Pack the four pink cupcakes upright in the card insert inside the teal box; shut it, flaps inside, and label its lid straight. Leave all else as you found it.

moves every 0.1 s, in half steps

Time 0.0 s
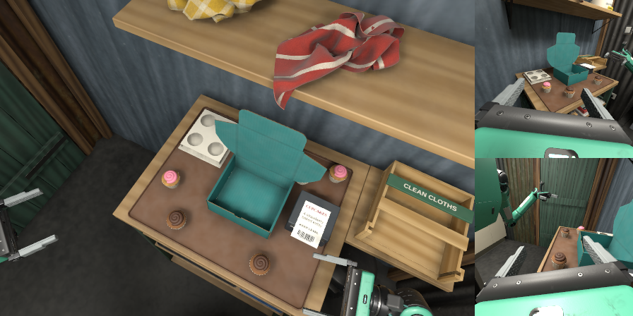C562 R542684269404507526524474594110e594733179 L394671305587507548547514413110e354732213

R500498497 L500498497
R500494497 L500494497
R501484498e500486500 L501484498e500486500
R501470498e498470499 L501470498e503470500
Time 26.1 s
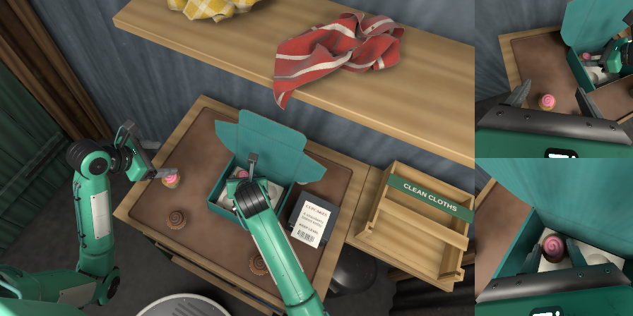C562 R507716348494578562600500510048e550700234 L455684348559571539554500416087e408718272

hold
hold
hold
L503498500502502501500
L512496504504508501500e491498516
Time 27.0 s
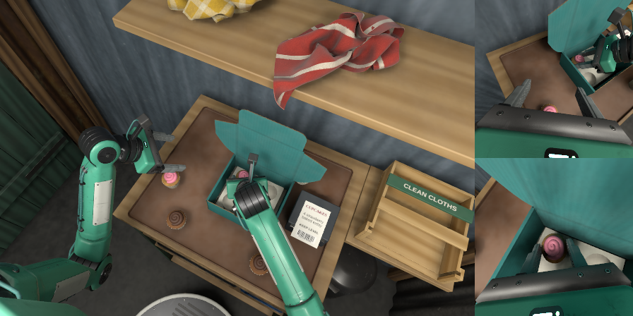C562 R507716348494578563600500510048e550700234 L464683351566569529534507406087e402716281

L546496518510544503500e448472573
L542500517508546503500e442464579
L533504519503544502500e433454580
L523508523502542501500e429446579
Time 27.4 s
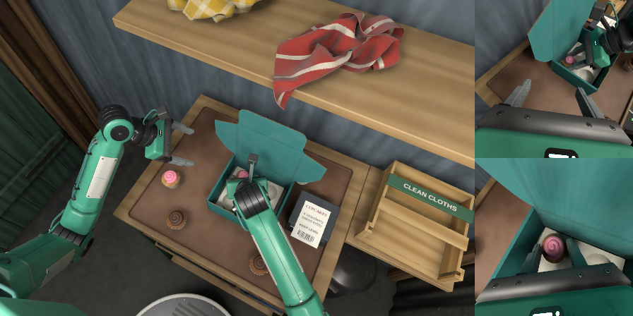C562 R507716348494578563600500510048e550700234 L472684356571570509501512401087e389709298

L508508530499536502500e427438578
L493508534496530499500e426432573
L479508539493524500500e428428564
L469504544491518499500e432428555
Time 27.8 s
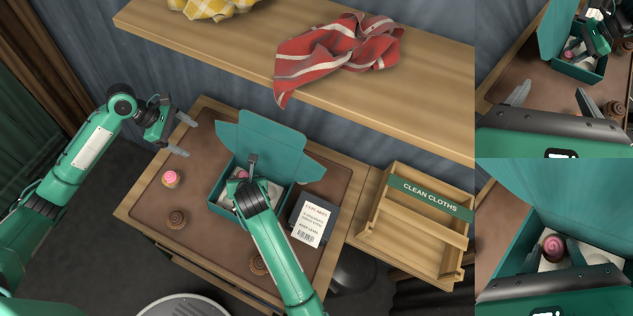C562 R507716348494578563600500510048e550700234 L470687364570571491479507402087e372694313

L461500548491510496500e437430544
L455496549492504497500e443434535
R501498498500500500509 L455494546492500497500e451440527
L458492541495498497500e462448519
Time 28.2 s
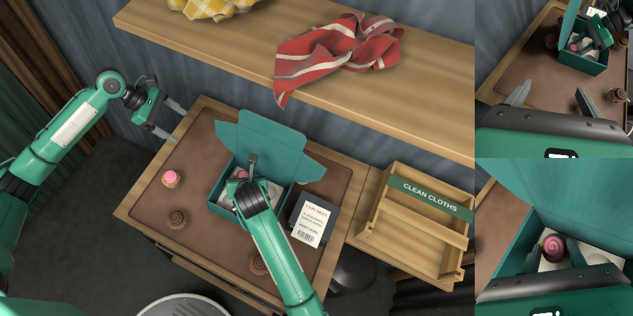C562 R507716348494578563600500510049e550700234 L460687376571568484477501403087e359679321

L464490533497496498500e471460514
L474492523497496498500e481474509
L486494512e492486504
hold
